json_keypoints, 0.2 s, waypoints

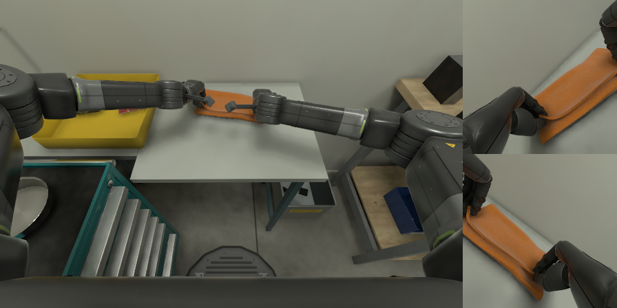R 597 -90 27, 27 -2 -96, 96 -5 27, 0, tips 14 38 125, 20 50 125, 5 49 125, -12 47 122, -28 49 110. L 638 113 29, 26 -6 -96, -94 23 -27, 0, tips 14 -41 124, 22 -54 127, 4 -45 124, -13 -47 122, -28 -49 109. Base. Head 0 55. Camera 73 0 533, 56 0 -83, 0 -100 0
{"right": {"points": [564.5, -88.1, 142.9, 587.0, -89.6, 24.6, 606.3, -90.5, 30.0], "thumb": [14.0, 38.4, 124.8], "index": [20.1, 49.6, 125.3], "middle": [4.5, 49.2, 125.2], "ring": [-12.5, 46.8, 122.0], "little": [-28.0, 49.3, 109.5]}, "left": {"points": [606.9, 120.9, 144.2, 628.6, 115.5, 25.9, 647.3, 110.9, 31.2], "thumb": [14.3, -41.2, 124.5], "index": [22.3, -53.5, 126.6], "middle": [3.9, -45.3, 123.7], "ring": [-12.7, -47.2, 121.8], "little": [-27.5, -48.8, 109.5]}, "base": [0.0, 0.0, 0.000], "head": [0.001, 0.960]}

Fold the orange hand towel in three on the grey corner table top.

{"right": {"points": [563.4, -87.8, 140.8, 587.1, -89.3, 22.7, 606.3, -90.3, 28.3], "thumb": [17.5, 62.8, 114.7], "index": [19.5, 35.7, 119.1], "middle": [4.8, 43.2, 121.8], "little": [-27.8, 50.2, 108.7]}, "left": {"points": [608.2, 120.6, 142.3, 628.9, 115.7, 23.8, 647.7, 111.0, 28.9], "thumb": [16.9, -60.5, 116.8], "index": [20.2, -40.1, 121.4], "middle": [4.7, -44.1, 122.7], "ring": [-12.7, -47.8, 121.5], "little": [-27.0, -49.3, 109.4]}, "base": [0.2, 0.0, 0.001]}
